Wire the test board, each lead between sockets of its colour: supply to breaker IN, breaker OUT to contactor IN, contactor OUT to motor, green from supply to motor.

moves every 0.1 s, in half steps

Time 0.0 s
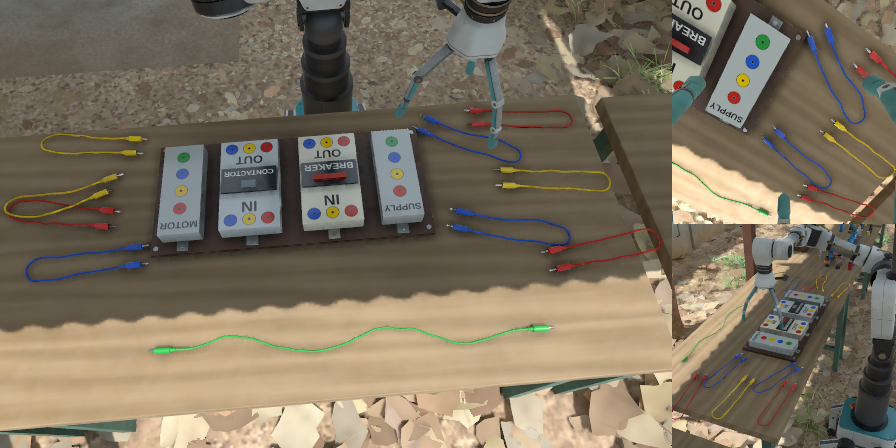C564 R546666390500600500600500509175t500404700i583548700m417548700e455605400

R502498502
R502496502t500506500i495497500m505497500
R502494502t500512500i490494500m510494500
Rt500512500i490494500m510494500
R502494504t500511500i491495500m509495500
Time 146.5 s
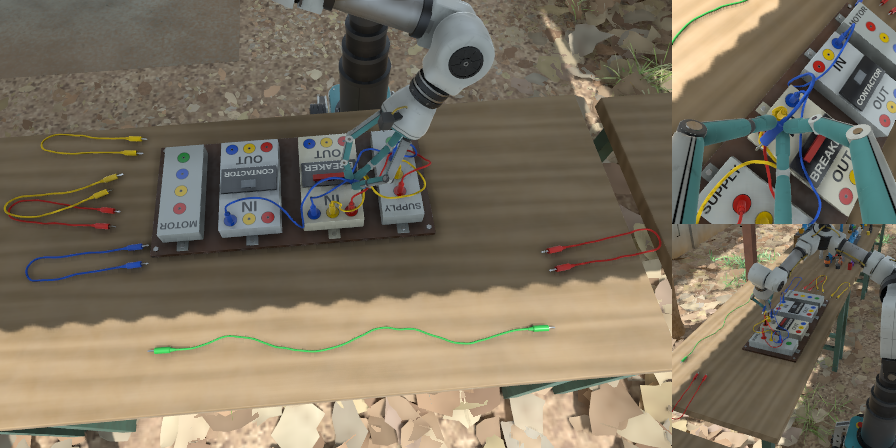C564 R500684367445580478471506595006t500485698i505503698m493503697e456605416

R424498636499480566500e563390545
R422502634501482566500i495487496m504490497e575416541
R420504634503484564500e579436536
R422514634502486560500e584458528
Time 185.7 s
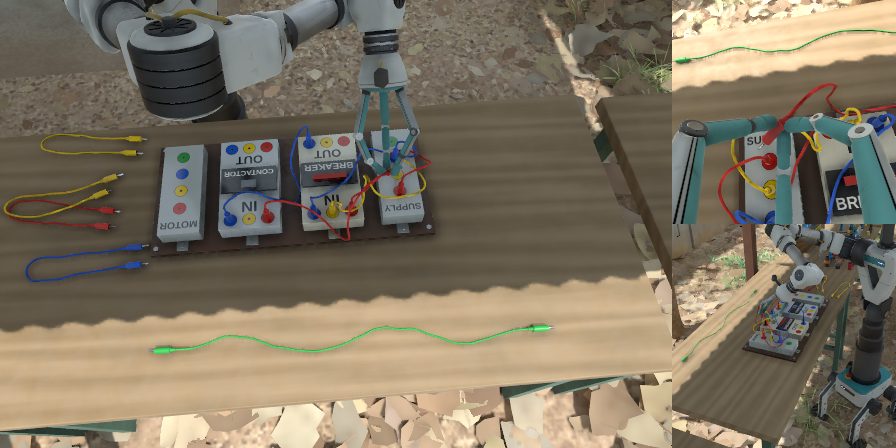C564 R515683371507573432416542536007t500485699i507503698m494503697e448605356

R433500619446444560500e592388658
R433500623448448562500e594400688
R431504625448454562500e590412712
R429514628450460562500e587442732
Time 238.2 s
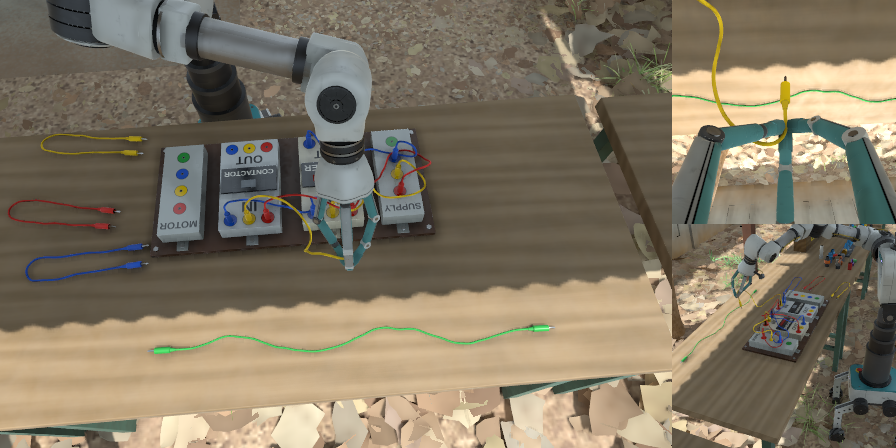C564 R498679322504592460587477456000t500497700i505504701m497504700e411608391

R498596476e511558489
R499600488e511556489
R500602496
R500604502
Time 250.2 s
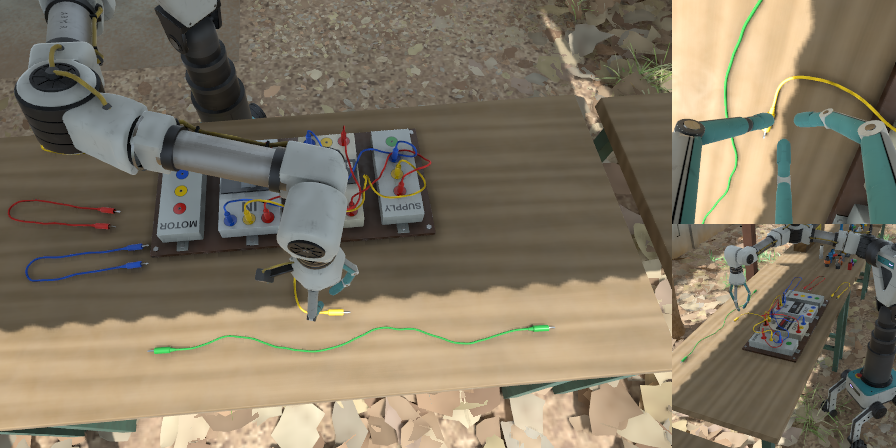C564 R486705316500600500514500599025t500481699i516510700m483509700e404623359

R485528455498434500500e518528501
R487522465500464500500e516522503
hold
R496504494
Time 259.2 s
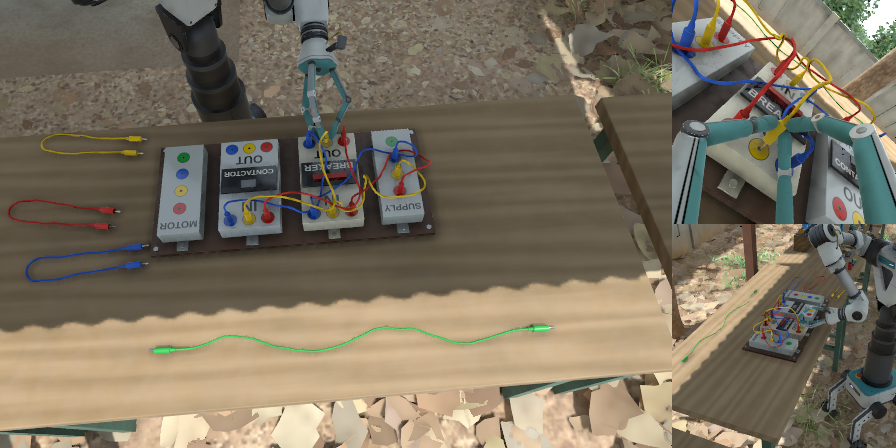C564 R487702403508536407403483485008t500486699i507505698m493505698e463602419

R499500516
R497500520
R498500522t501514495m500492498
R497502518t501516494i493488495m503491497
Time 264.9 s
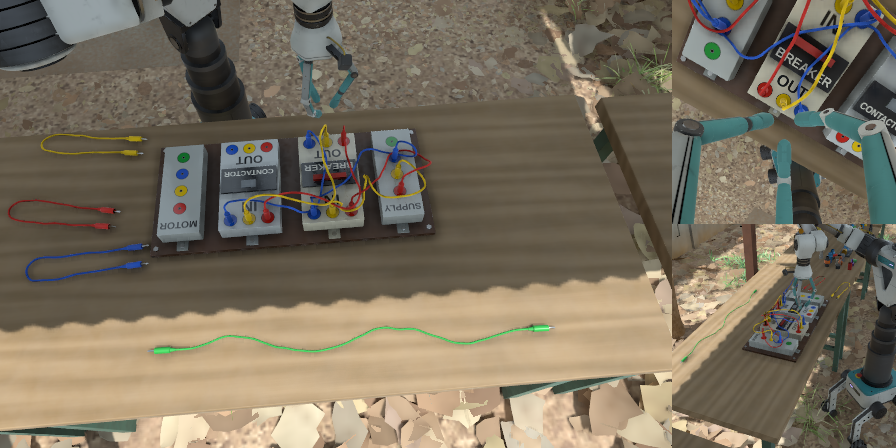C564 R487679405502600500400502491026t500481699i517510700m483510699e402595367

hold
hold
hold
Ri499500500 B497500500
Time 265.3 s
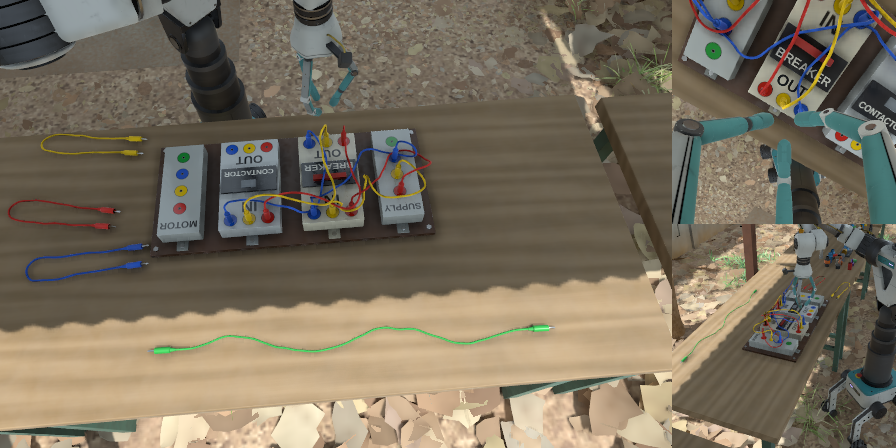C564 R487678405502600500400502491026t500481699i517510700m483510699e402594368

B489500500
B478500500
B466500500
B455501500
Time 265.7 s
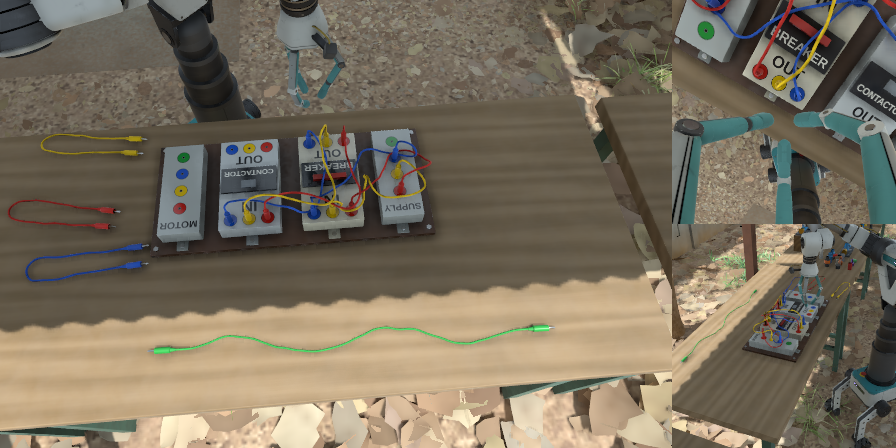C564 R481678410502600500400502491025t500481699i516509700m483510699e396594373

B446501499
B439501499
B434501499
R500498502 B431501500
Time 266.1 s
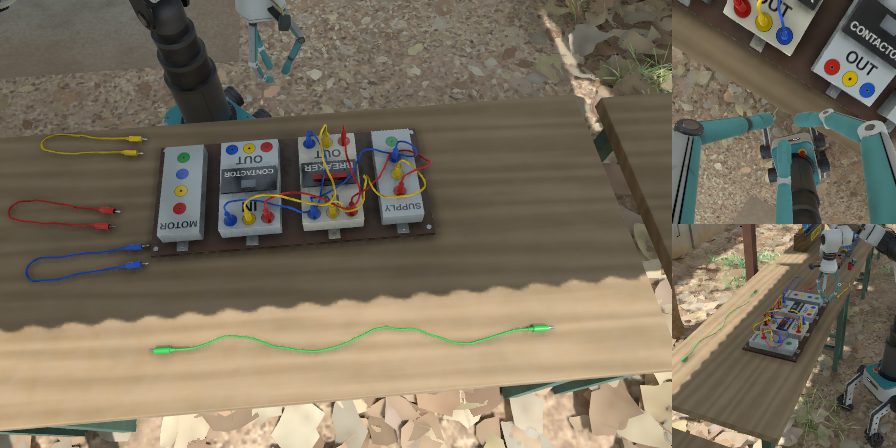C564 R462678426502600500400502491025t500481699i516509700m483510699e378594389

B431501500
B433500499
B437500499
B442501499
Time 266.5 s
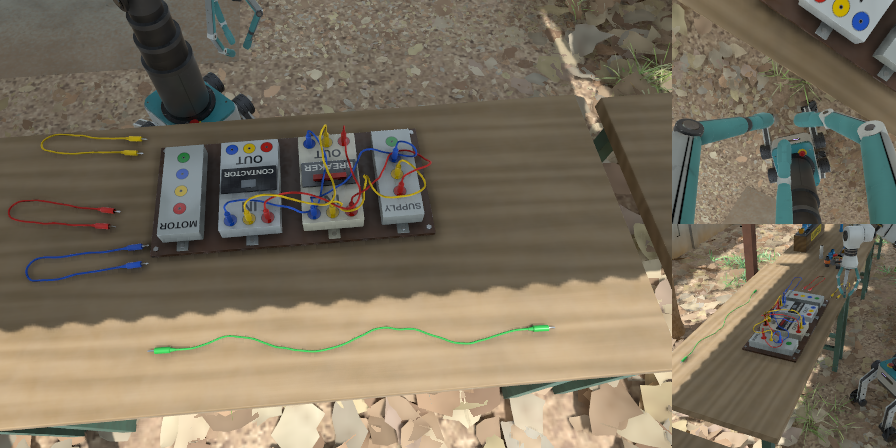C564 R439678446502600500400502491025t500481699i516510700m483510699e357594407

B450501500
B460501500
B472500500
B484500499
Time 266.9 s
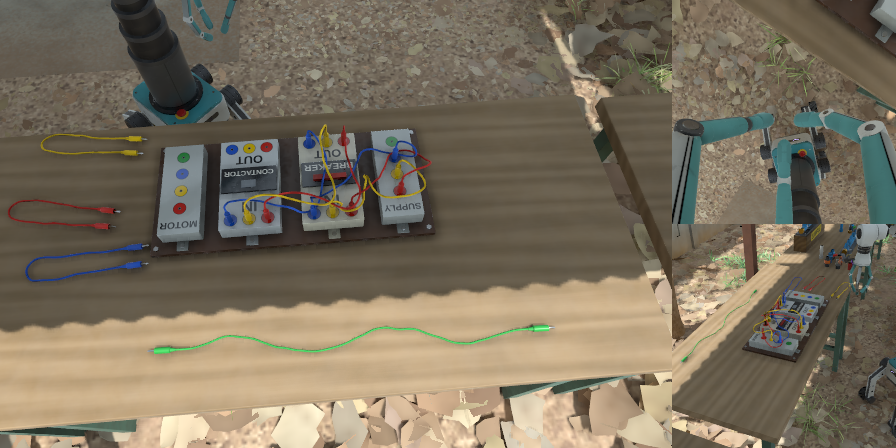C564 R428678456502600500400502491025t500481699i516510700m483510699e344594419

hold
hold
hold
hold
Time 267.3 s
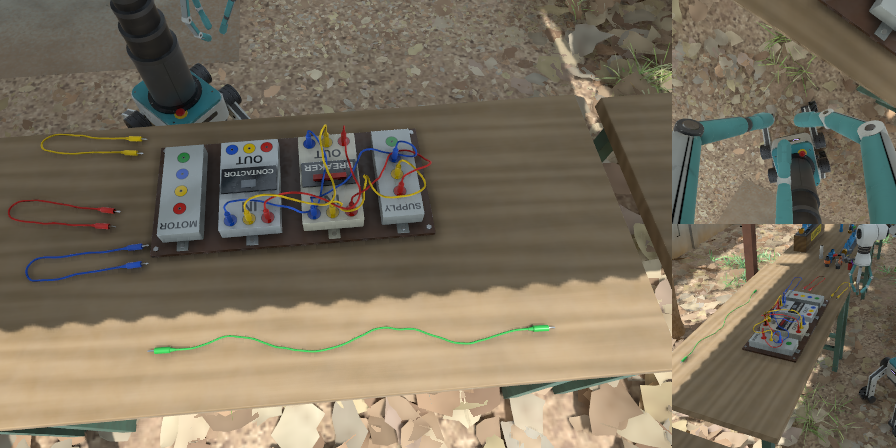C564 R427678456502600500400502491025t500481699i516510700m483510699e343595420

hold
hold
hold
R486498469500506500500
R473500432500514500500
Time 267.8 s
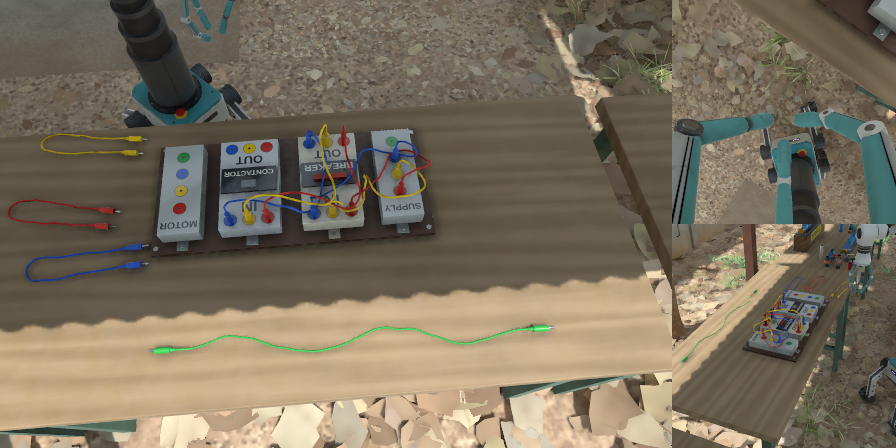C564 R427678455502600500400502492025t500481699i516509700m483510699e342595420

R456500387500526500500e418526470
R443502356500536500500e401530469
R436500340500546500500e398530473
R434502332500554502500e400532477
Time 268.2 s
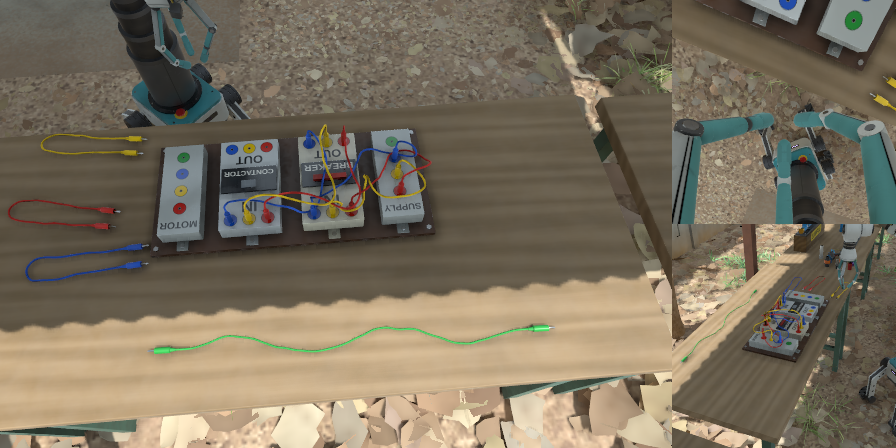C564 R418679433502600500401502511025t500481699i516509700m483510699e329599416

R431502331500560502500e410532483
R433502328500564502500e421534486
R433502328500566502500e431532489
R433502328498568502500e443534490
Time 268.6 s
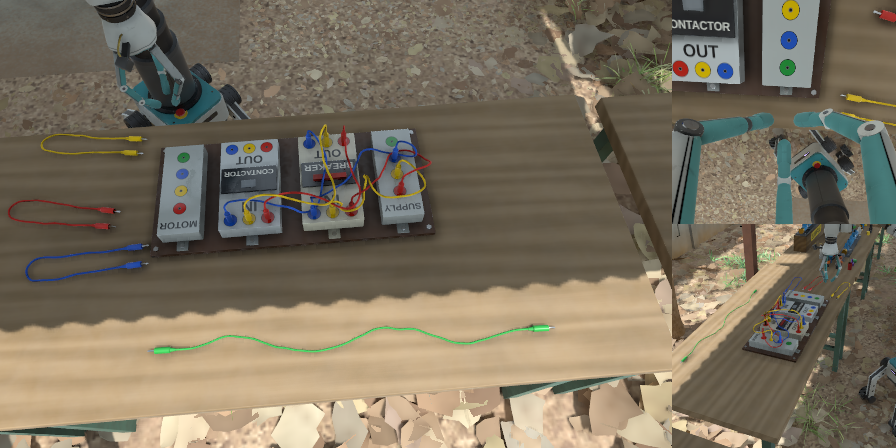C564 R408679407502600501410501543025t500481699i516510700m483510699e316603413

R433500330498570502500e455528493
R431502331498570502500e468524494
R431500331498570502500e480520495
R431502329498568502500e496518494
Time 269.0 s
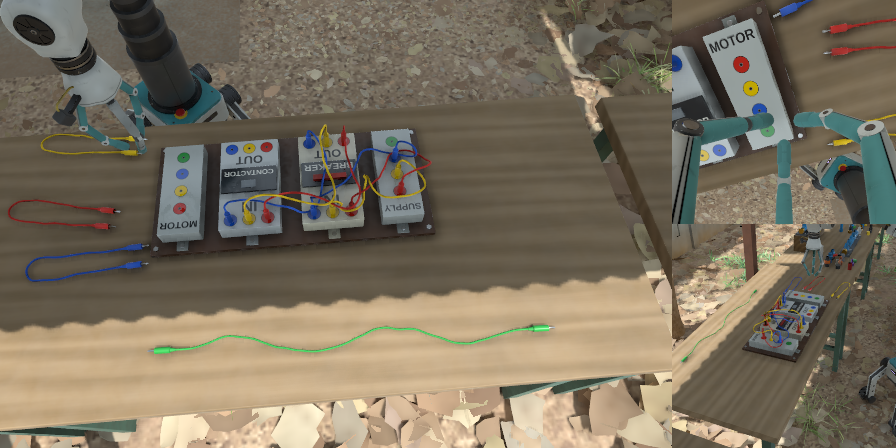C564 R397680381501600501431500573025t500481699i516510700m483510699e310607413

R433510330498566502500e512518493
R434524334498562502500e525524490
R441554350498558502500e531534490
R449586373498552500500e535544485
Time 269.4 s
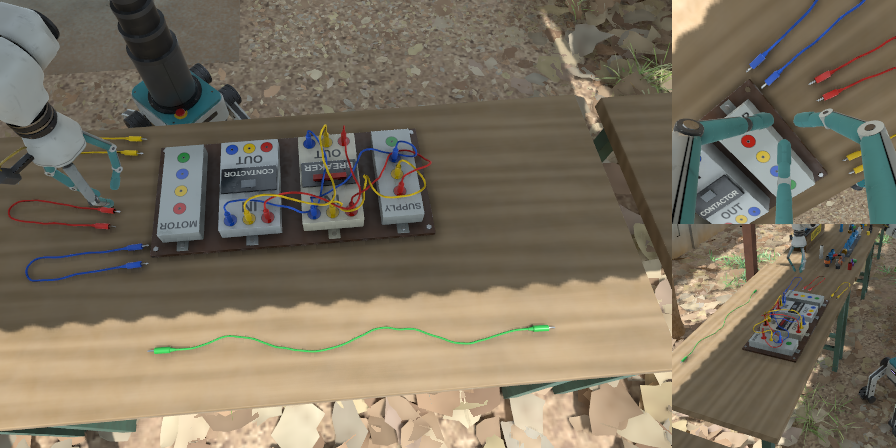C564 R387685356500600501459499591025t500481699i516509700m483510699e312610411

R463612412498544500500e531548486
R476622448496536500500
R488612475496524500500
R493594490
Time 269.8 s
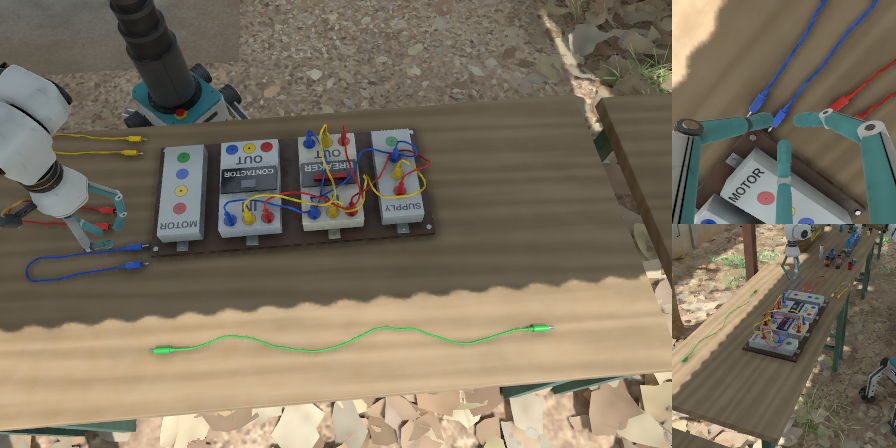C564 R383703346500600500476500597025t500481699i516509700m483510699e316617409

R496562496
R498532500
hold
hold
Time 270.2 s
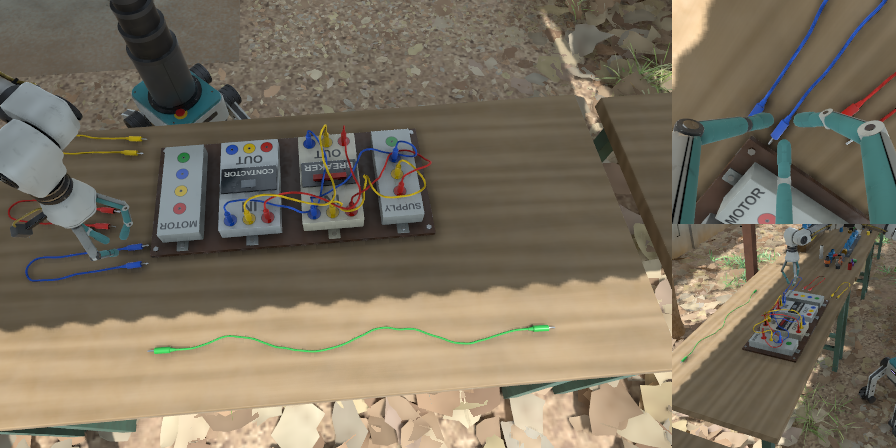C564 R383709346500600500478500597025t500481699i516510700m483510699e316620409

hold
R505512512
R510528521
R514542527
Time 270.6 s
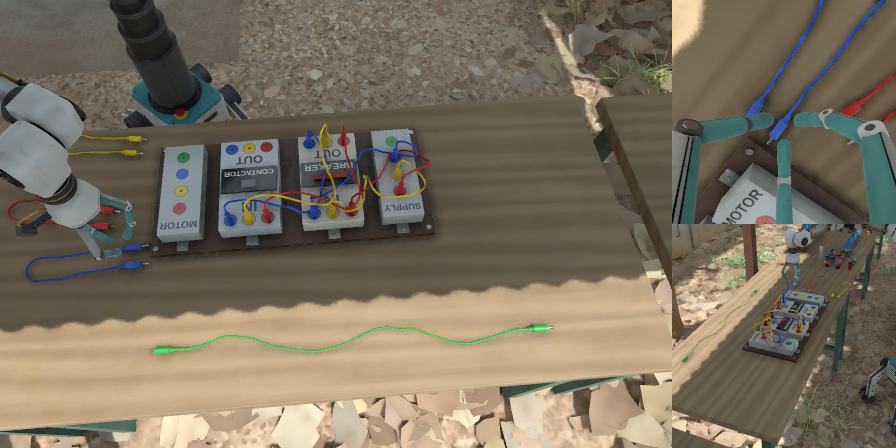C564 R384711347500600500477500597025t500481699i516510700m483510699e316621409

R514548527502502500500e516516497
R511544519
R507540514
R503534508500500500500
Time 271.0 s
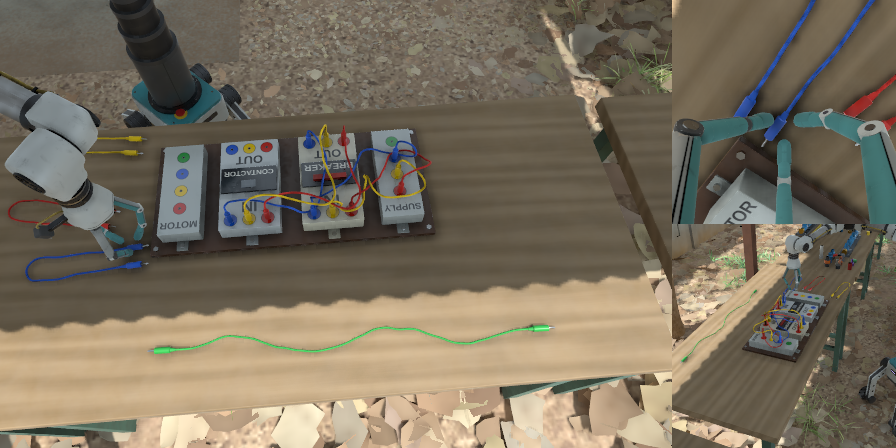C564 R386719350500600501478499598025t500481699i516510700m483510699e317623408

R500528506
R498520504
Rt500502500i498498500m501499500
Rt500504500i496498500m503498500
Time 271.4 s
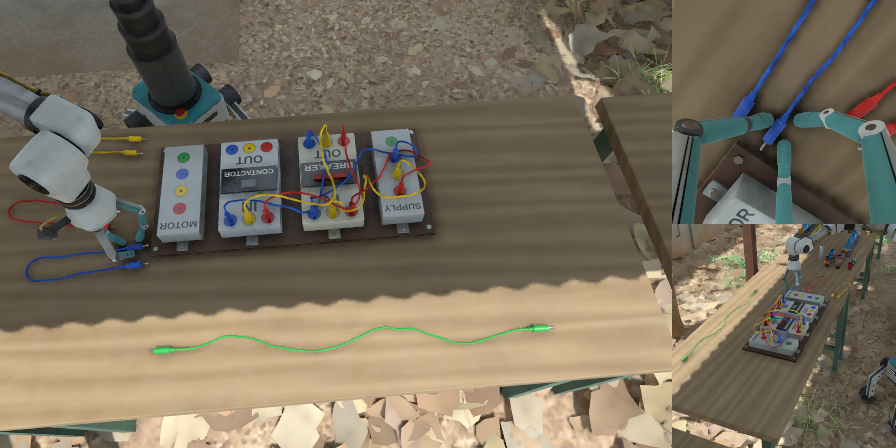C564 R385720350500600500478500598025t500481699i516509699m484510699e317624408

hold
Rt500504500
Rt500504501i497498501m503498501
Ri497498501
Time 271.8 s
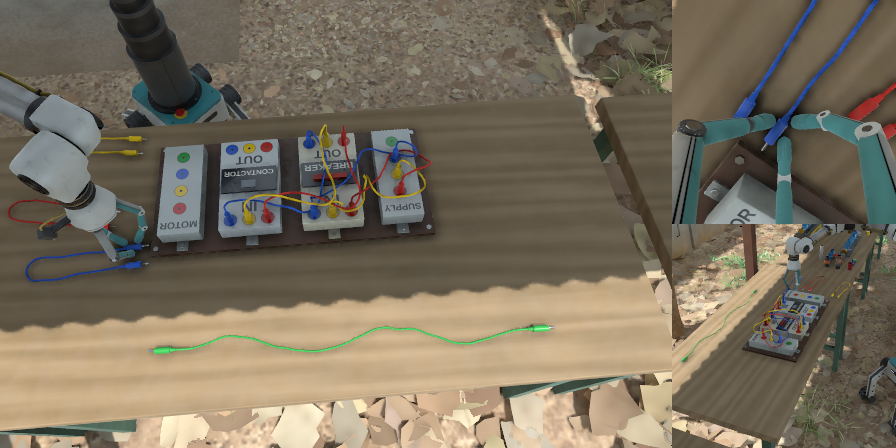C564 R386720349500600499478501598019t500483700i512508699m487508699e318624408

Rt500505500i497497500m503498500
R498514506t500506500i496497500m504497500
Ri496497500m504497500
Rt500506500i496497500m504497500
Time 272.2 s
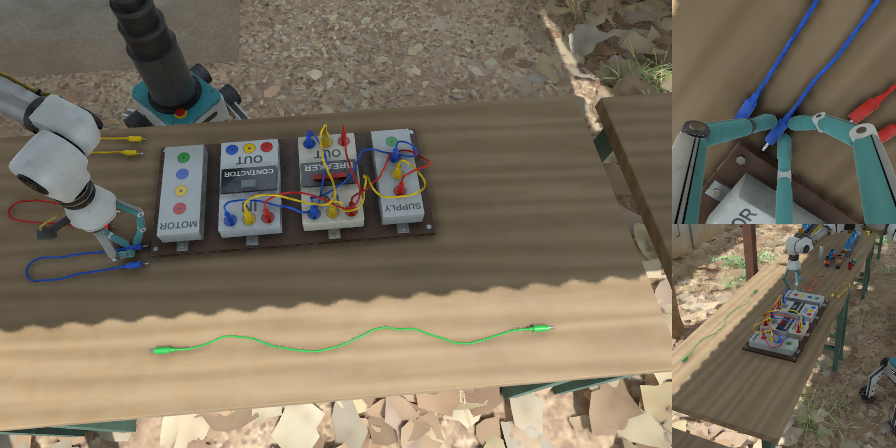C564 R386720349501600499478501598013t500485700i509506700m490506700e317624408

Rt500505498i496497498m504497498
Rt500510496i490494495m510494495
Rt500516494i484490492m516490492
Rt500517495i484489493
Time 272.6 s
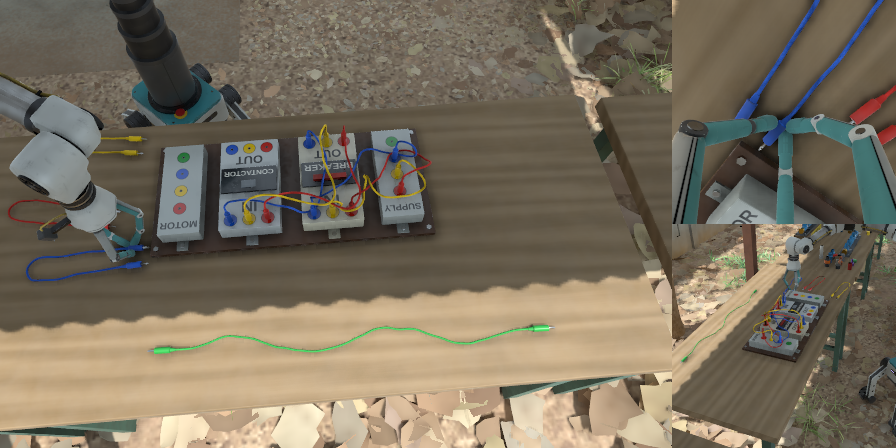C564 R386720349501600499478501598007t500486699i506505698m495505697e317624408

Rt500516495m511490495
Rm510490495
Ri487489493
hold
hold
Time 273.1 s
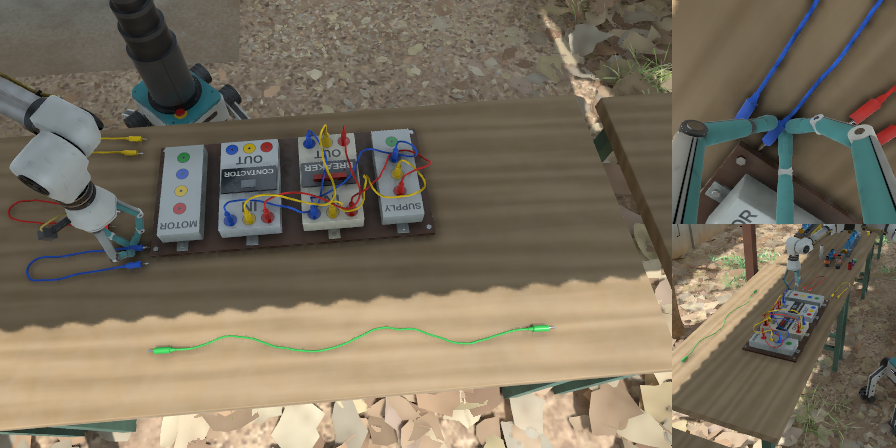C564 R386720349501600499478501598006t500486698i506505698m495504697e317624408

R498478506502500500500
R500442506498498502500i487488493m509490495
R502400506489490511500e496458506
R507370512475478520500t500511497i493491496m503493498
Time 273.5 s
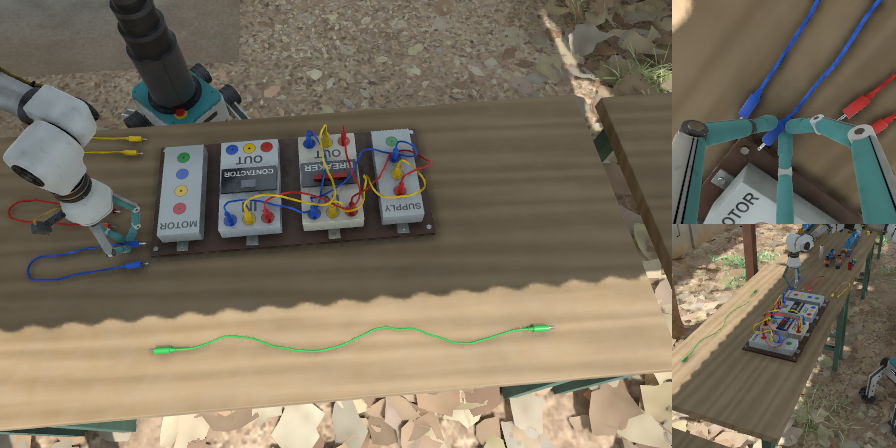C564 R386713349498600497476503597006t500486699i506505698m495504697e316622408

R516370529466464535500e517446511
R527386544459456545500t500514496i492489496m505491498e533456510
R541412563456452553500t500516495i490488495m507490497e557462510
R550434577456452559500t500518494i489487494m509489495e581460514
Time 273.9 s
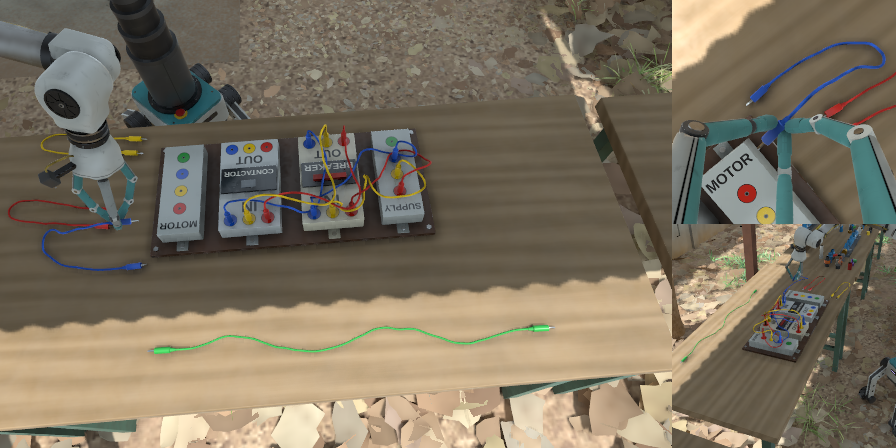C564 R389696354479594474453513587006t500485699i505504698m495504698e319614410

R555456588459452563500e610464518
R557472594461454567500t500517494i489487493e628470525
R559486596463456571500e647480533
R559494598465460575500
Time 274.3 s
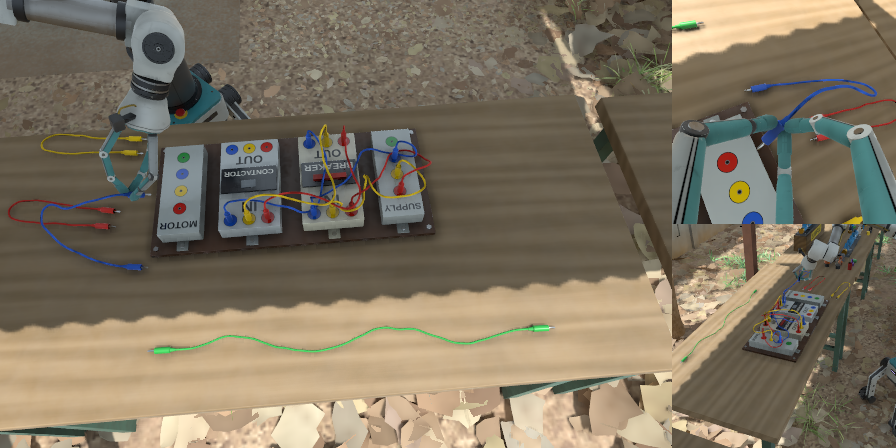C564 R395691364460578452432510573006t500485699i505504698m495504698e337608413

R562500602468464577500e675506555
R564508606472468576500t500512496i495490496m502493498e682510573
R562522602475474570500
R555536594480482560500t500513496i495490497m502493499
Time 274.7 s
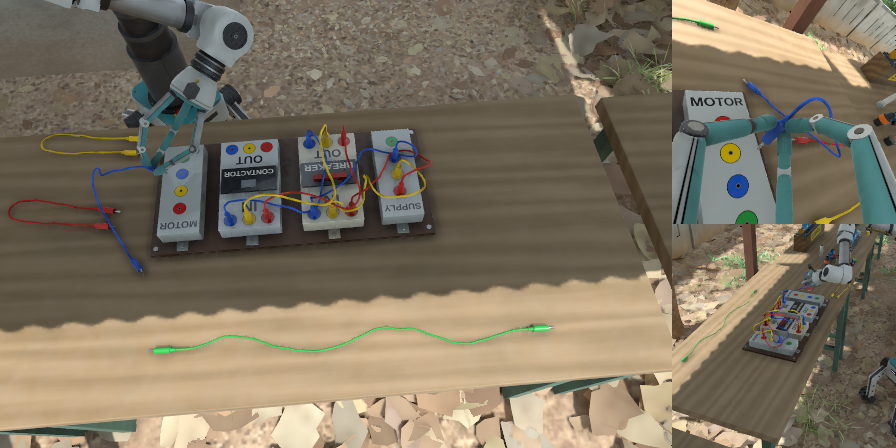C564 R404690377445550433420490559006t500485699i506504698m494504698e364608422

R537550567487490539500t500515495m502493498
R521556539
R507542516497498508500
R500526506
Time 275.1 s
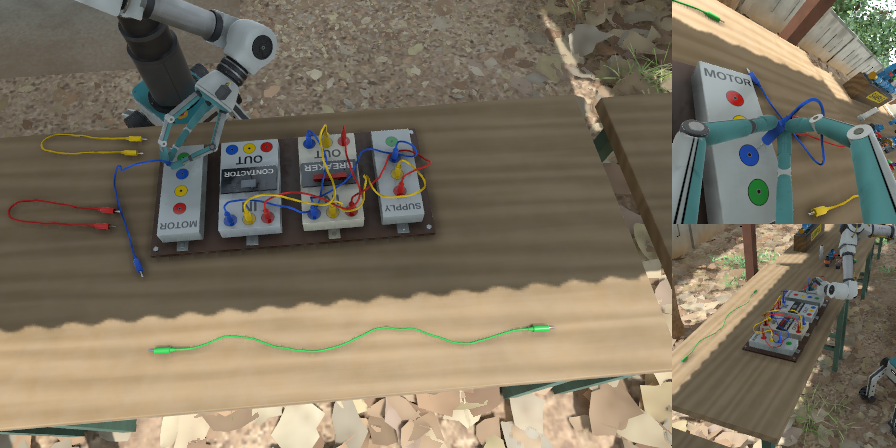C564 R409697385440536428420479556007t500485699i506504698m494504698e377616428

hold
hold
hold
hold
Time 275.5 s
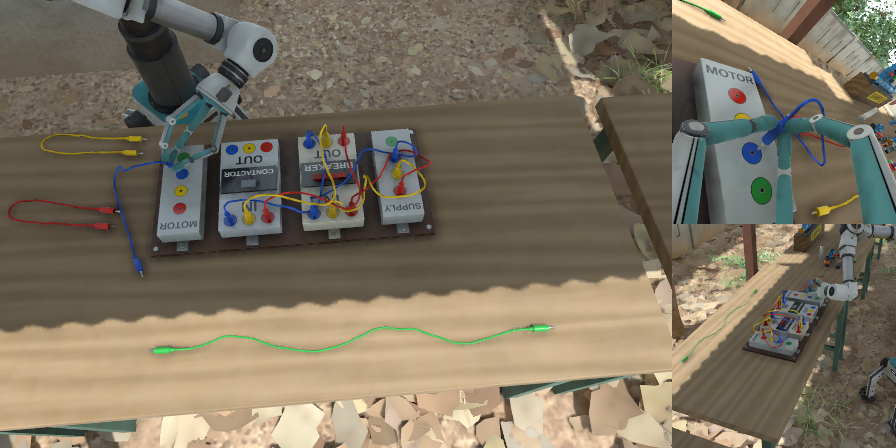C564 R409698385440536428420479556007t500485699i506504698m494504698e378618429

R498504502500500498500
R498510502
R498514502
R498514502498500498500
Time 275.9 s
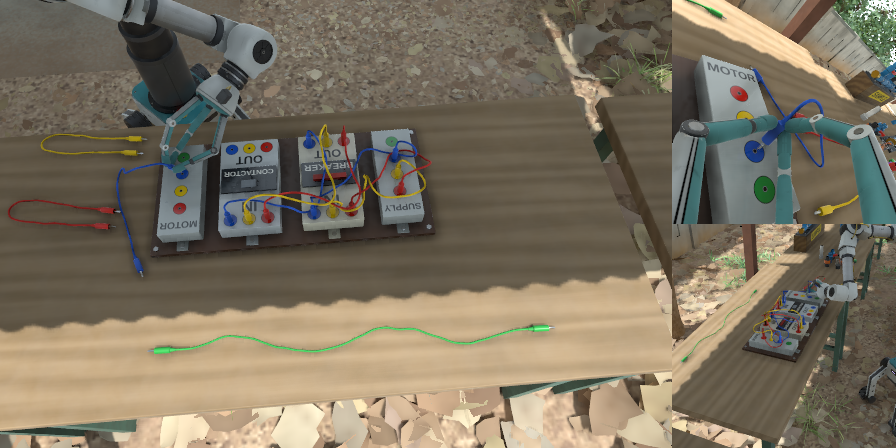C564 R408700385441536428420479556007t500485699i506504698m494504698e378618428

R498512504
R500510504
R505506510
R509500513
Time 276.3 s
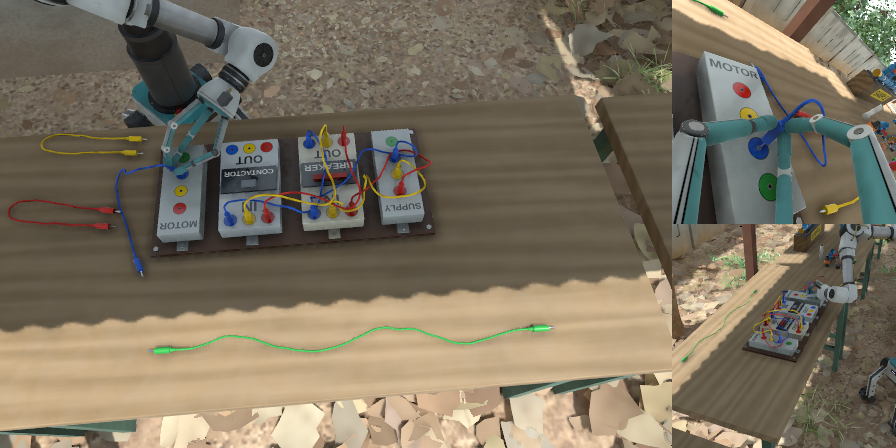C564 R409702385441536428420480556007t500486699i506504698m494504698e378620428

R511498519
R511498519t500516494i493488495m503491497
R509502515t500518493i491487494m505490496
R507502512t500519493i489485493m507489496
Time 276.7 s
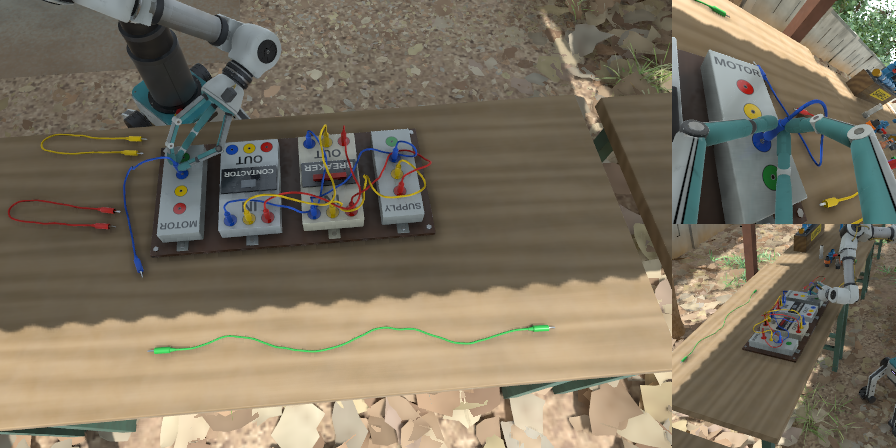C564 R410702388441536428420480556006t500486699i506504698m494503698e380620430

R503506508t500517494
R502508506
R500510504
R500512502
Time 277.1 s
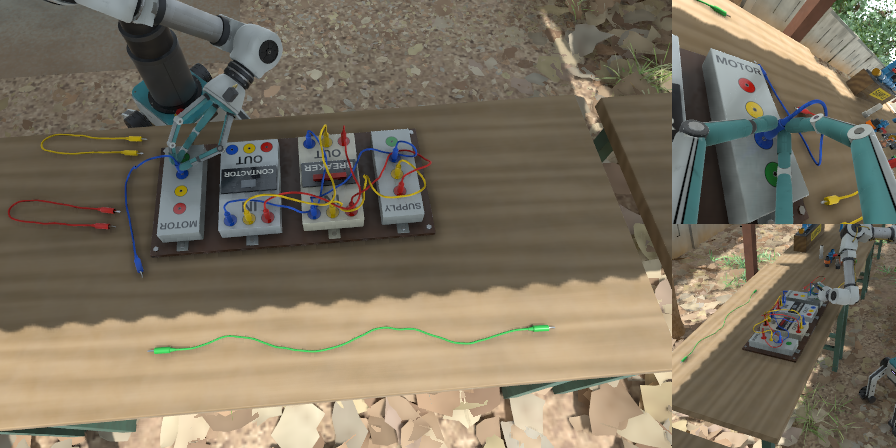C564 R411702388441535428420481556006t500486699i506504698m495503698e380621430

hold
Ri489485493m505490496
hold
hold
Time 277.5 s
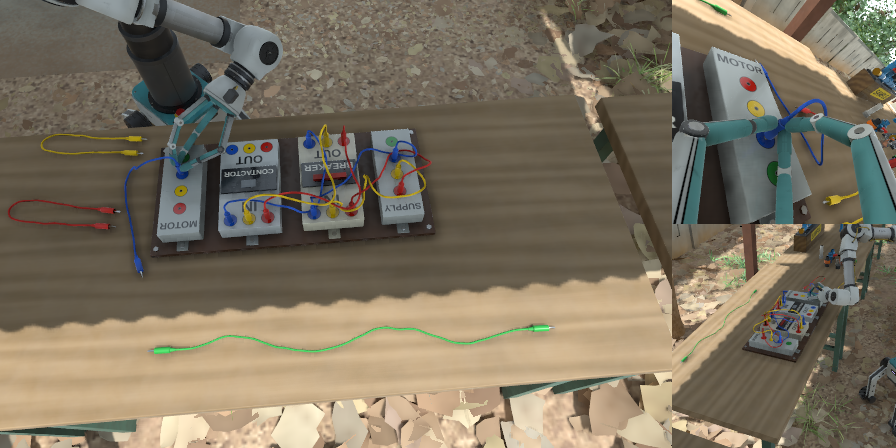C564 R411703388441535428420481556006t500486699i507504698m495503698e381622430

R498500502t500508497i494492497m502495498e502498502
R500494502504500498500t500499500i499500500m500500501
R498488500515502485500i501500500m499500500
R496480496530506470500t500499500i501500500m498501500
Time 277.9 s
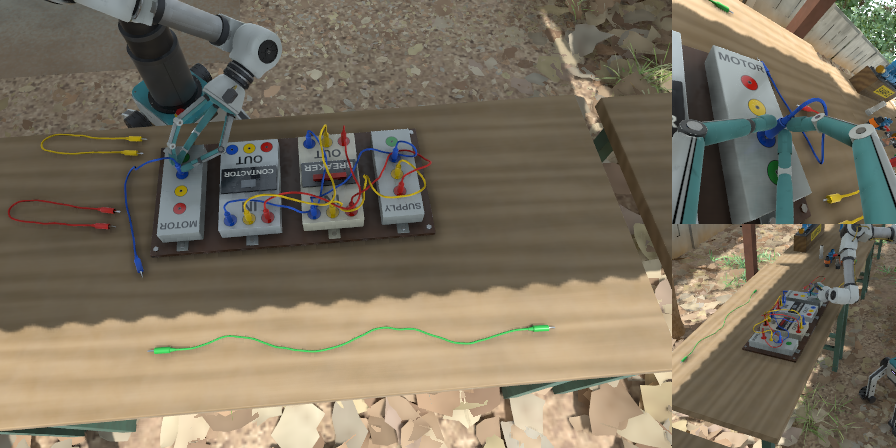C564 R411703388442540429419481556009t500484699i508506699m495504698e380620430

R493468490550512450500t500498500i501500500m497501500
R489462487567514435500t500497500i502501500m497502500
R487460483579518422500i503501500
R484464479584518418500t500499500i505502500m495503500e292472423
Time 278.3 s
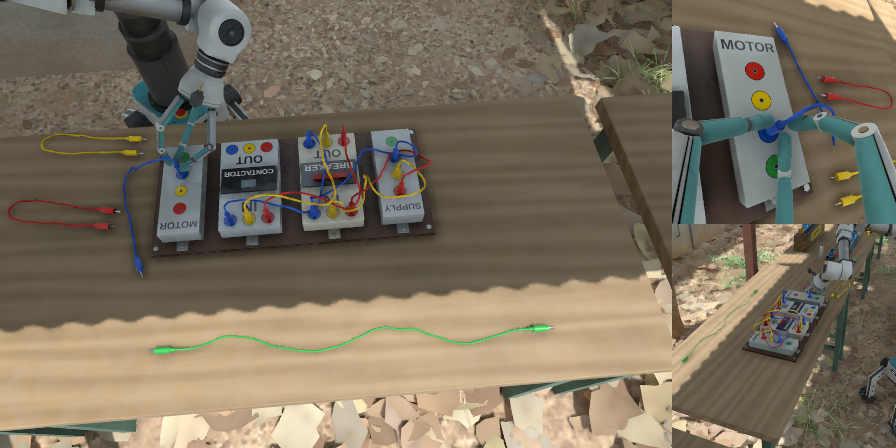C564 R410701387457577453419489557015t500481699i510506699m491506698e359612419

R484470479582518418500t500501500i505502500m494503501
R486476479577516422500
R489482483561514435500i502501501m497501501
R491486487546510450500t500501501i499499501m501499501
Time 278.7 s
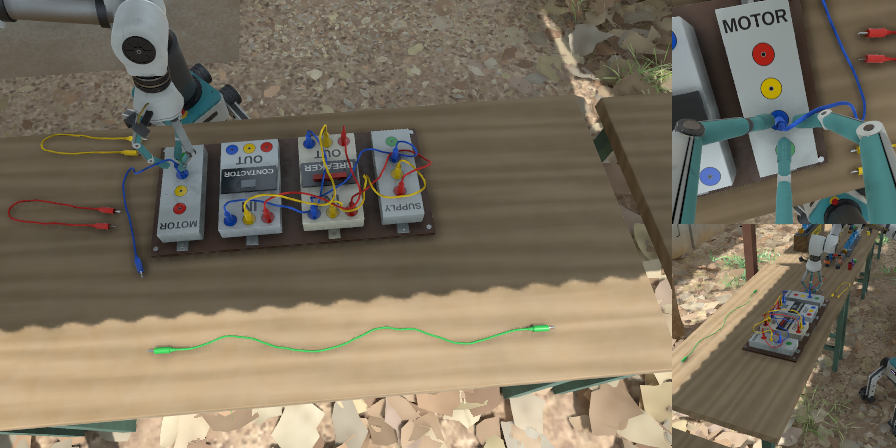C564 R410700386490599490421498562021t500482699i515508699m486509699e330613411

R496492494530506470500t500503501i497498501m503498501
R498494498t500504500
R500496502t500503499i496498499m504498499
Rt500508497i490494496m510494496
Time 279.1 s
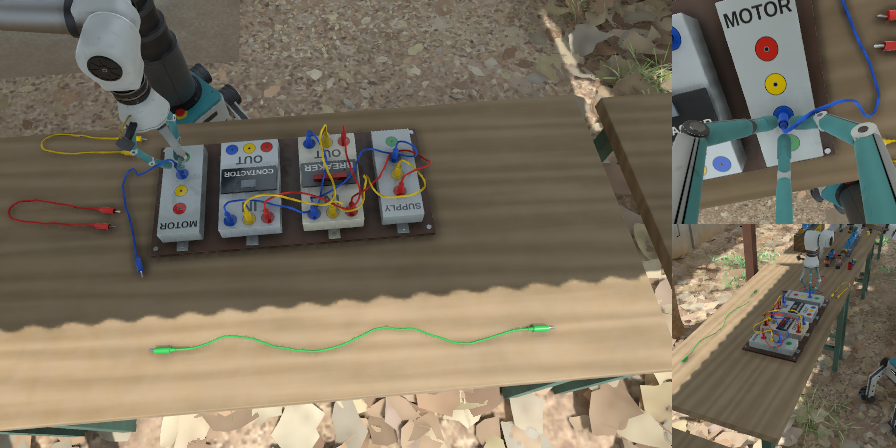C564 R410699386500600500422500563012t500487699i510506699m490506699e322616410

Rt500504500i497498500m503498500
hold
Rt500501500i498499500m502499500
Rt500509497i487493495m512493495
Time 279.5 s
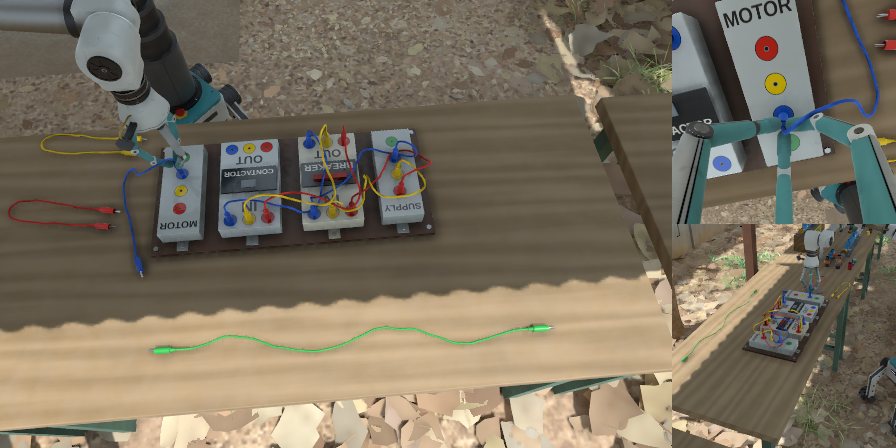C564 R410699386500600500422500563004t500490699i507504699m494504699e321616410

Rt500515494i480488491m520489491
Ri480488491m519489491
R500502504
R498508504t500514495
R498518504e502508498
R496528504e502508498
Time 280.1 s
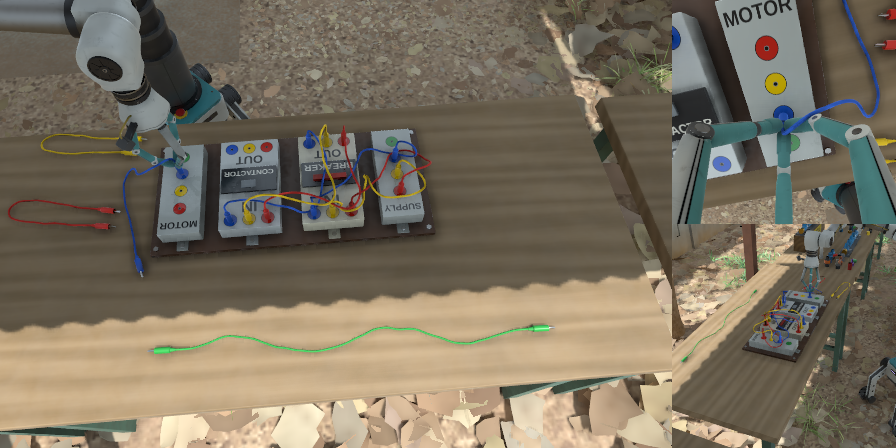C564 R410699386500600500422500563001t500492698i505503698m495503698e321616409

R494534504
R492538505
hold
R494528502
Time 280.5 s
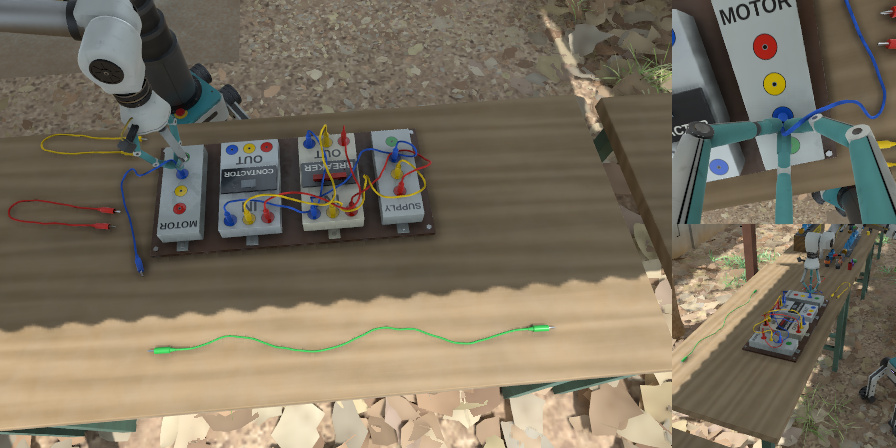C564 R410702386501600499422501563001t500491698i505503698m495503698e321616409

hold
hold
hold
R498510502i482490492
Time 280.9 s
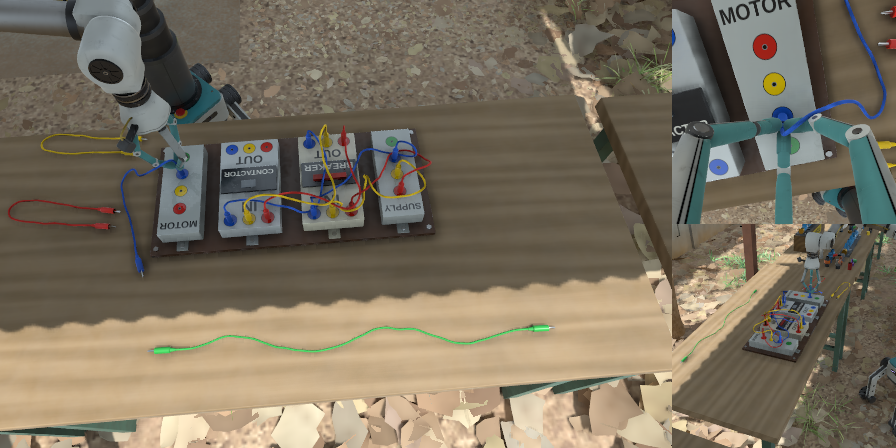C564 R410702386501600499422501563001t500491698i505503698m495503698e321617409

R500492502t500510497i487493495m513493495
R500462502502500500500t500498499i501501499m499501499
R498428500500504498500t500491501i510506501m489506501
R491390489498524498500t500490501i512507501m488507501e489462509
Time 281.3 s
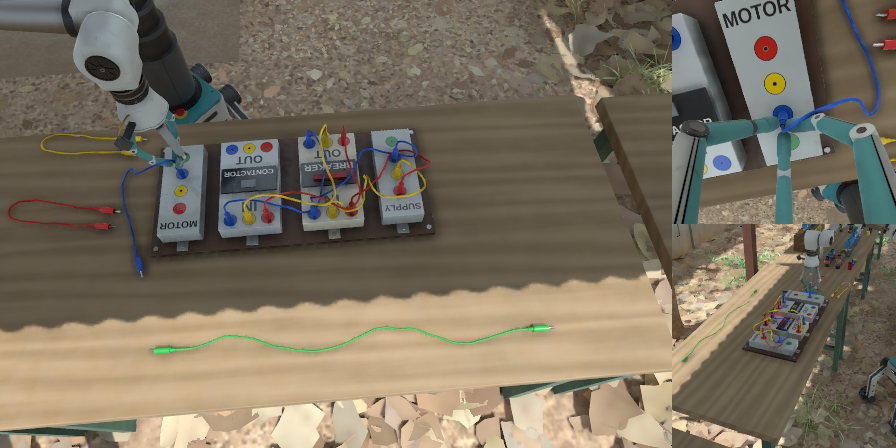C564 R410699386501600500423500563007t500488698i507505698m493504698e321616410

R482370473498548498500m490506502e487450513
R468390444500576500500i505502501e493458511
R456420417502596500500i501500500m500500501e492474507
R446454398502608500500t500501500e494490502
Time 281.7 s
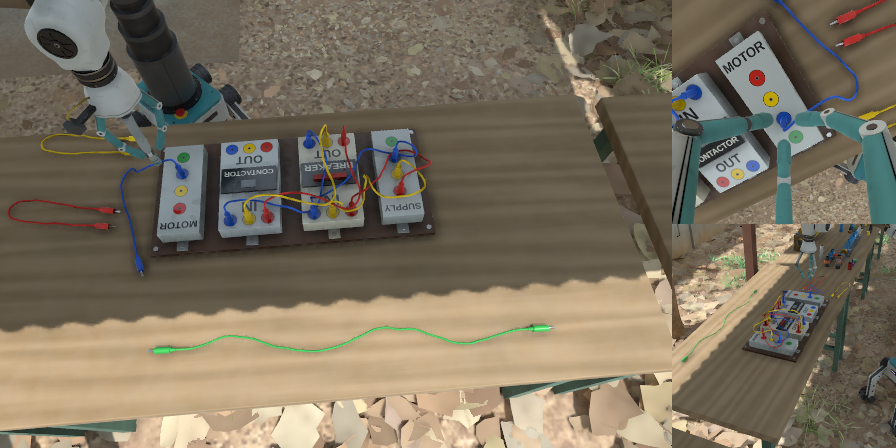C564 R406682379501600500446501584027t500480699i517510699m483510700e319609411

R444478392502614502500e500502500
R444496392500616502500e508506497
R444510394500618502500e512510497
R446524396500620502500e518516497
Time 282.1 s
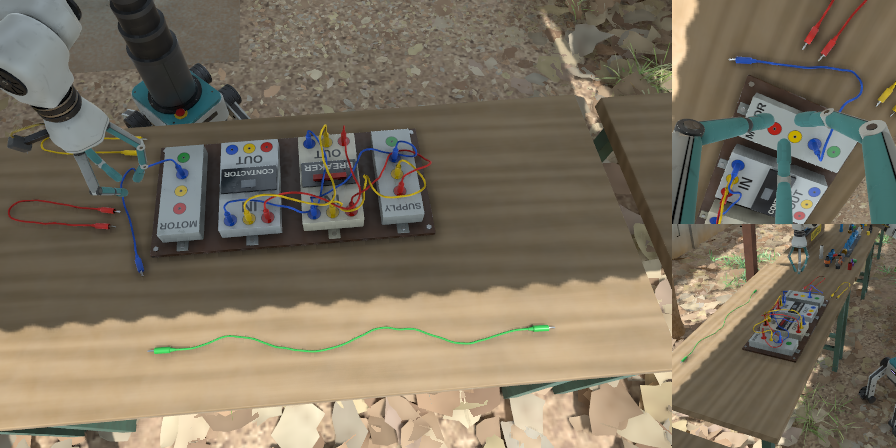C564 R397680360501600500512499599025t500481699i517510699m484509700e318609411

R447538400500618502500e524524494
R454564413500616500500e525530490
R463586431500612502500e525538492
R474606452498600500500e521544488
